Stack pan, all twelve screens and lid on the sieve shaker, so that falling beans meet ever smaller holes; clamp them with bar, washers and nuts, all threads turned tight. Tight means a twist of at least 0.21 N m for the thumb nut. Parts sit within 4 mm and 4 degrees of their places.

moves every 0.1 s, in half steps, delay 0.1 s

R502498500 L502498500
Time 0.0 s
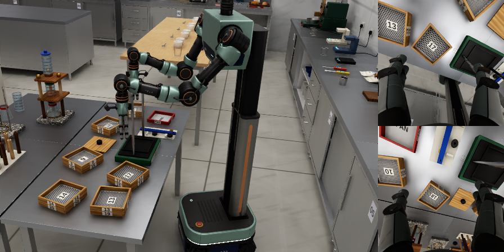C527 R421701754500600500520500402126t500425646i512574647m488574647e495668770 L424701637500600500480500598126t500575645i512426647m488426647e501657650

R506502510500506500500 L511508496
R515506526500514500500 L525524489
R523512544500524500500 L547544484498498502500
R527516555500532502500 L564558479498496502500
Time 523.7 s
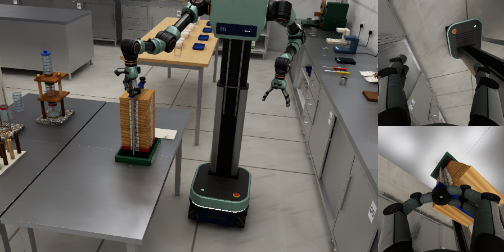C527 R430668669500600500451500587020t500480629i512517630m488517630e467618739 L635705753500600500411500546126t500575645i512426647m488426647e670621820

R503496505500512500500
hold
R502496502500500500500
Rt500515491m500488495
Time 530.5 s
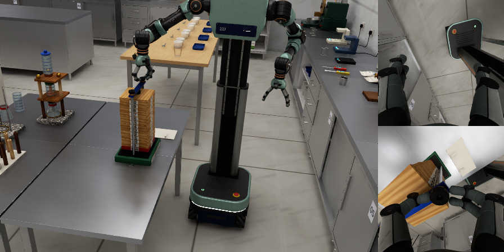C527 R439668718500600500560500580032t500474629i512523630m488523630e444622796 L634705753500600500411500546126t500575645i512426647m488426647e670621820

R503498503500436500500t500499501
R502498500500476500500t500500499
Rt500501499
hold
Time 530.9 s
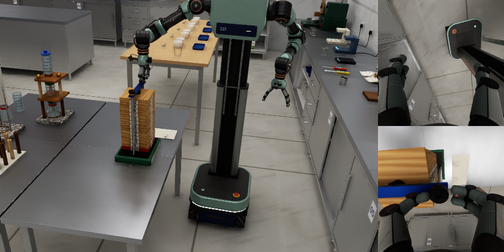C527 R440667718500600500517500599036t500472630i512525630m488525630e443621797 L635705754500600500411500546126t500575645i512426647m488426647e670621820

Rt500505500i500496500m500496500
Rt500505500m500495500
Ri500495500m500495500
Rt500498500i500495500m500495500
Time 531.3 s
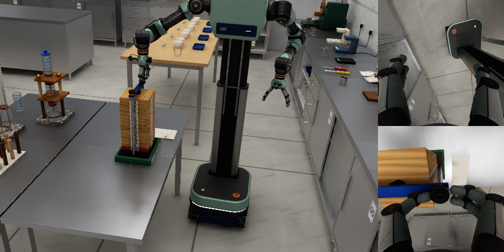C527 R439667718500600500517500599030t500476630i512523630m488523631e443621796 L635705753500600500411500546126t500575645i512426647m488426647e670621820

R502500502500502502500i500495500m500495500
Ri500495500m500495500
R502498502500508500500i500501500m500495500
R500498500500546500500m500495500
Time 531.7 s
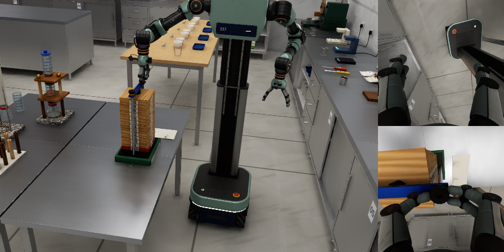C527 R439668718500600500518500598027t500474630i512518630m488517630e444622797 L635705754500600500411500546126t500575645i512426647m488426647e670621820

R500498498500586500500m500495500
R502498500500606500500m500495500
R502498502500610500500t500506499i500498500m500498499
R500498502500612500500t500511496i500494498m500496497
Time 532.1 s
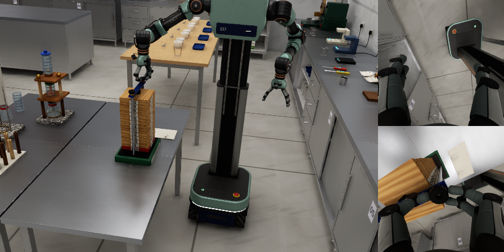C527 R440667718500600500564500577026t500473630i512520630m488513631e444622796 L635705753500600500411500546126t500575645i512426647m488426647e670621820

R499500504500612500500t500515493i500491496m500493495
R501500506500612500500t500518491i500489495m500489493
R504498509500614500500t500517491i500490495m500488493
R506496510500614500500
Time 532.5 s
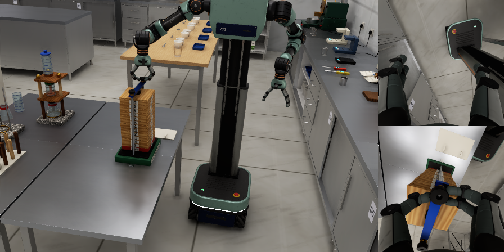C527 R439668717500600500600500507021t500477629i512516629m488513630e444622796 L634705753500600500411500546126t500575645i512426647m488426647e670621820

R506496510500610500500i500491496
R508496510500610500500
R510496510498614500500
R512498511498614500500
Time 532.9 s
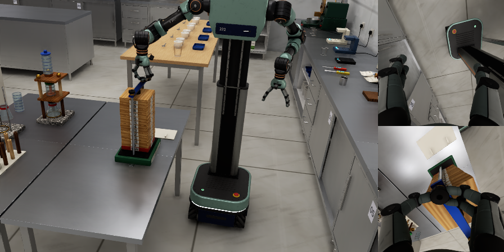C527 R438668717500600500574500432021t500477629i512516629m488513630e444622796 L634705753500600500411500546126t500575645i512426647m488426647e670621820

R512496511500612500500
R514496509500612500500
R515498507500614500500
R517498506500612500500
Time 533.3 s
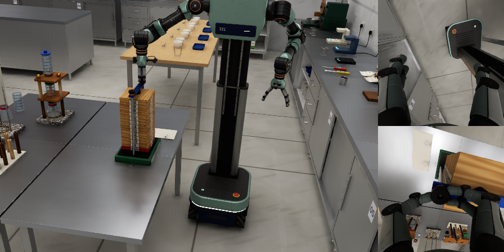C527 R437668717500600500501500400021t500478629i512517629m488514630e443622796 L634705753500600500411500546126t500575645i512426647m488426647e670621820

R517496506500612500500
R516498503498614500500t500514493i500488495m500485492
R516498501498612500500
R515496499500612500500
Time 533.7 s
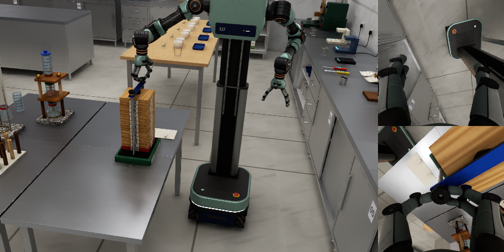C527 R438668718500600500427500431020t500479629i512518630m488515630e443621797 L634705754500600500411500546126t500575645i512426647m488426647e670621820

R515498499500606500500
R513498499498582500500
R511498498498556500500
R511498496500544500500
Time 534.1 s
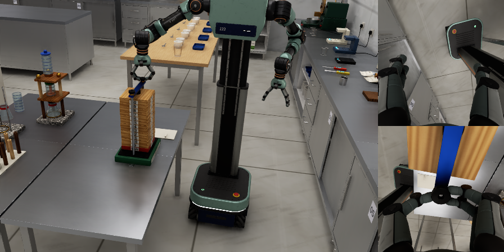C527 R438668719499600500400499498020t500479629i512518630m488514630e443621797 L634705754500600500411500546126t500575645i512426647m488426647e670621820

R511498496500542500500
R509498496500542500500
R509498496498542500500
R509496496498542500500
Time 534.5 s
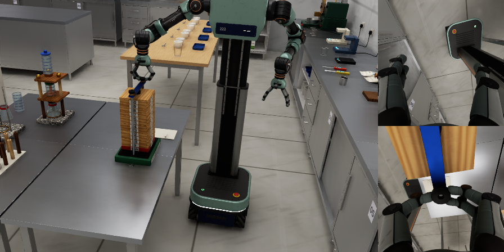C527 R438668719499600500405499530020t500479629i512518630m488514630e444622796 L634705754500600500411500546126t500575645i512426647m488426647e670621820

R509496498500542500500
R507498497500542498500
R507498497500542500500
R507496497498542500500
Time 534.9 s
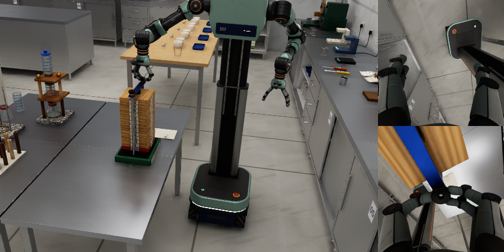C527 R439668719500600500418500558020t500479629i512518630m488514630e444622796 L634705754500600500411500546126t500575645i512426647m488426647e670621820

R507498497498542500500
R505498497500542500500
R505496497500542500500
R504498499500542500500
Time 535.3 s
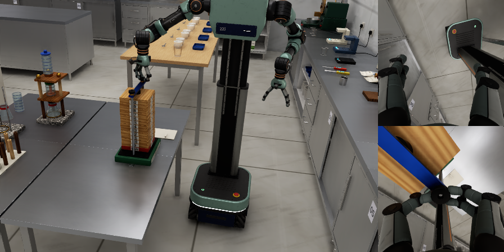C527 R439668718500600500440500580020t500479629i512518630m488514630e444622796 L634705754500600500411500546126t500575645i512426647m488426647e670621820

R504498499500542500500
R504496499500544500500t500512494i500489495m500487493
R504498499498540500500t500510495i500491496m500489494
R504498501498526500500t500511494i500489495m500488493
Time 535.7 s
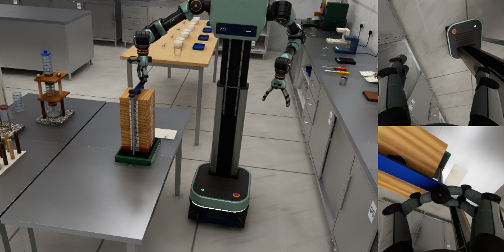C527 R439668718500600500467500594020t500479629i512518630m488514630e444622796 L634705754500600500411500546126t500575645i512426647m488426647e670621820

Rt500513493m500487493
Rt500513493
Rt500511494i500491496m500489494
Rt500509496i500493497m500492496
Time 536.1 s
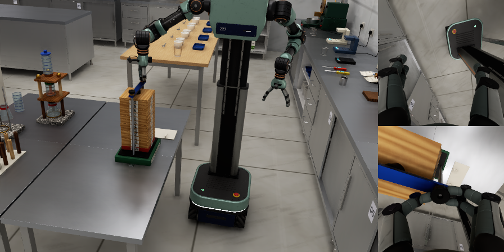C527 R439668718500600500478500598020t500478629i512518630m488513630e443621797 L634705754500600500411500546126t500575645i512426647m488426647e670621820

Rt500503499i500497499m500497499
Rt500499500i500501500m500501500
Rt500498500i500502500m500502500
R502498500500492500500t500497500i500503500m500503500
R502498500502454500500t500496500i500504500m500504500
R500498500500412502500t500495499i500507500m500511499
R500498500500392502500t500498500m500509500
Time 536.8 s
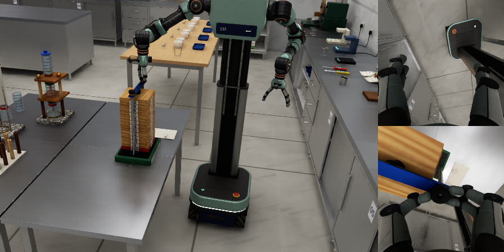C527 R439668718500600500466500594027t500474630i512521630m488517631e444622796 L635705754500600500411500546126t500575645i512426647m488426647e670621820

R498498500500390500500i500505501
R500498500500388500500t500501500i500500501
R500498500500386500500t500501500
R500498502502388500500t500501500
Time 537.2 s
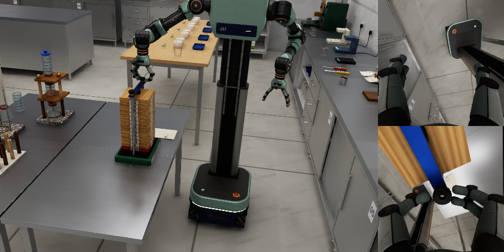C527 R439668718500600500409500541037t500472630i512527631m488525630e444622796 L635705754500600500411500546126t500575645i512426647m488426647e670621820

R502498500502388500500
R502498500500388500500
R502498500500388500500
R500498502500386500500
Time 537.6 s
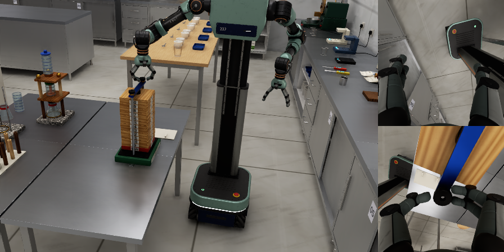C527 R439668718500600500407500462035t500473630i512525631m488526631e444622796 L635705753500600500411500546126t500575645i512426647m488426647e670621820

R502498502500394500500
R502498502500436500500
R502498500500474500500
hold
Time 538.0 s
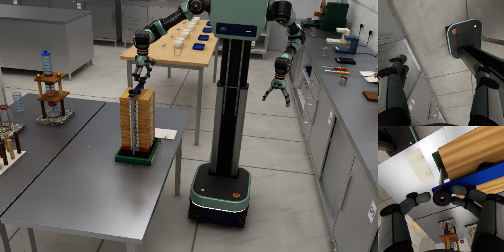C527 R439668718500600500453500412035t500473630i512525631m488526631e444622796 L635705754500600500411500546126t500575645i512426647m488426647e670621820

hold
Rt500504500i500496500m500496500
Rt500505500i500495500m500495500
Ri500495500m500495500
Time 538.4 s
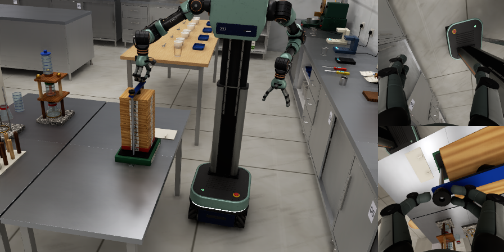C527 R439668718500600500454500411032t500475630i512524631m488524631e444622796 L635705753500600500411500546126t500575645i512426647m488426647e670621820

Rt500503500i500495500m500495500
R502498502500502500500t500499500i500495500m500495500
R502498502500506500500i500499500m500499500
R502498502500520500500t500504497i500496498m500496498
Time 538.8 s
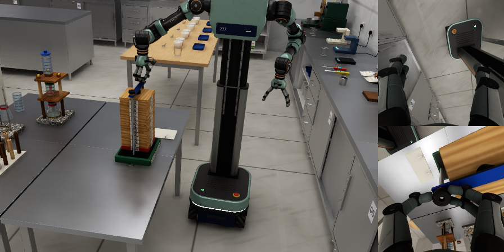C527 R439668718500600500453500412026t500477630i512519631m488520631e444622796 L635705753500600500411500546126t500575645i512426647m488426647e670621820

R502498502500536500500t500511494i500492495m500491495
R502498502498546500500t500515492i500488493m500487493
R502498502498548502500t500511494i500490495m500489495
R502496502500546502500t500513494i500488495m500487495
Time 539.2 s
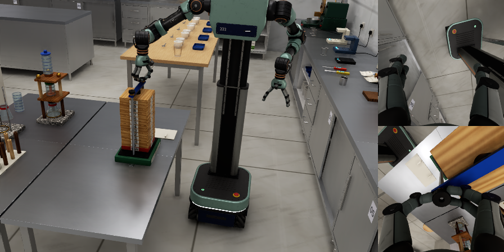C527 R439668718500600500432500427022t500480628i512517630m488519630e444622796 L635705753500600500411500546126t500575645i512426647m488426647e670621820

R501496504500548500500t500513494m500486494
R501496504500548500500
R501496504500548500500
R503496505500548500500
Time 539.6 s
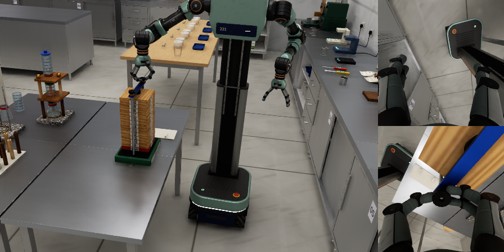C527 R439668717499600500411499454021t500480628i512517630m488519630e444622796 L634705753500600500411500546126t500575645i512426647m488426647e670621820

R503496505500548500500
R503498507500548500500
R503496507500548500500
R503496507500548500500
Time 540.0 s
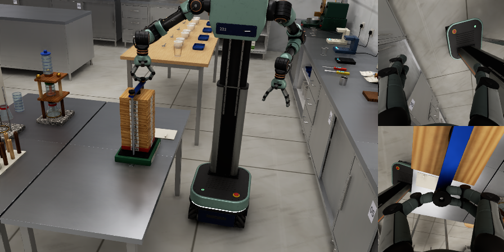C527 R439668717500600500401500487021t500480629i512517630m488519630e444622796 L634705753500600500411500546126t500575645i512426647m488426647e670621820

R503498507500548500500
R505496507500548500500
R505496507500548500500
R505498507500546500500
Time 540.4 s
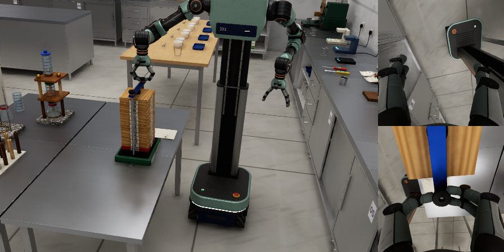C527 R438668717500600500402500522021t500480629i512517630m488519630e444622796 L634705753500600500411500546126t500575645i512426647m488426647e670621820

R505496507498546500500
R507496508500536500500
R507498508500524500500
R507496508500516500500
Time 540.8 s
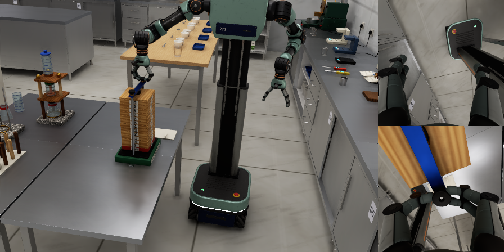C527 R438668717500600500413500549021t500480629i512516630m488519630e444622796 L634705753500600500411500546126t500575645i512426647m488426647e670621820

R507496508500516500500
R507498508500516500500
R507496506500518500500
R507496506500516500500
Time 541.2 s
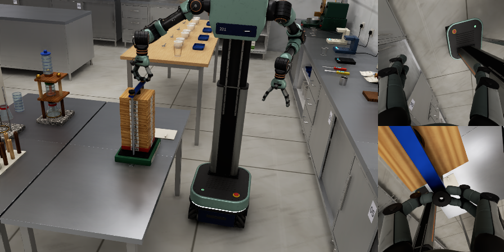C527 R438668717500600500419500558021t500480629i512516630m488519630e444622796 L634705753500600500411500546126t500575645i512426647m488426647e670621820

R507498506500516500500
R507496506500516500500
R509496506500518500500
R509496506500518500500
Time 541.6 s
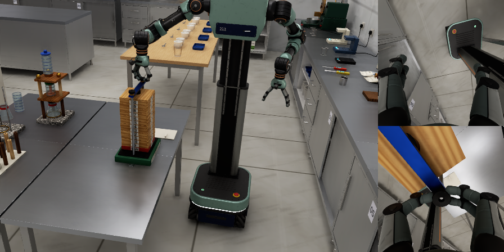C527 R438668717500600500426500567021t500480629i512516630m488519630e444622796 L634705753500600500411500546126t500575645i512426647m488426647e670621820

R509496506500516500500
R509496506500516500500
R509496506500518500500
R505496503500500500500
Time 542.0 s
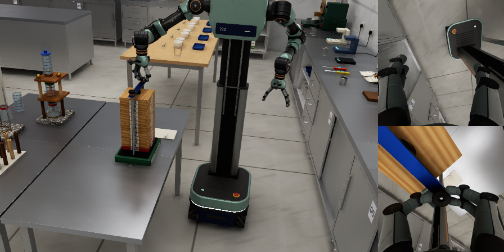C527 R438668717500600500434500575020t500480629i512515630m488519630e444622796 L634705753500600500411500546126t500575645i512426647m488426647e670621820

hold
hold
hold
hold
R505496503500502502500
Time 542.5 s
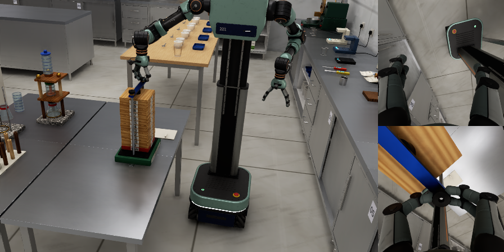C527 R438668717500600500432500574020t500480629i512515630m488519630e444622795 L634705753500600500411500546126t500575645i512426647m488426647e670621820

R505496503500514502500
R505496503498524500500
R505496503498520500500
hold
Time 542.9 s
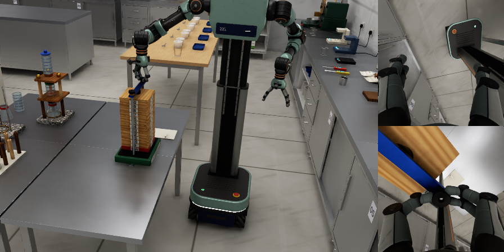C527 R438668717500600500440500580020t500480629i512514630m488519630e444622796 L634705753500600500411500546126t500575645i512426647m488426647e670621820

hold
R503496503500500500500t500514493i500493496m500486493
hold
hold
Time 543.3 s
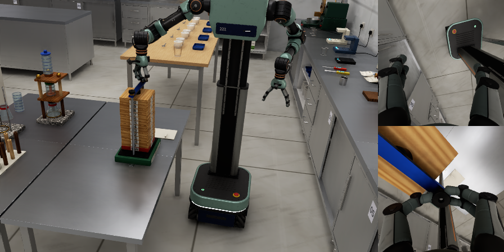C527 R437668717500600500441500581020t500480629i512514630m488519630e444622796 L634705753500600500411500546126t500575645i512426647m488426647e670621820

hold
R502498502500500500500
hold
hold
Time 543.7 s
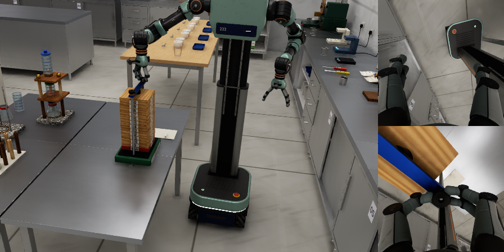C527 R437668717500600500441500580020t500480629i512514630m488519630e444622796 L634705753500600500411500546126t500575645i512426647m488426647e670621820

hold
R502498502500500500500
hold
hold
hold
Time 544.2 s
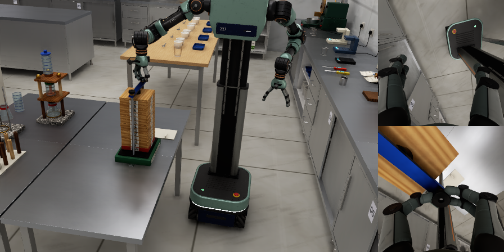C527 R437668717500600500440500580020t500480629i512514630m488519630e444622795 L635705753500600500411500546126t500575645i512426647m488426647e670621820

hold
R503498503t500508496i500496498m500492496
R505496503500504502500t500501500i500499500m500499500
R507496504500506502500t500499500i500501500m500501500
R507496504t500497500i500502500m500502500
Rt500496500i500504500m500503500
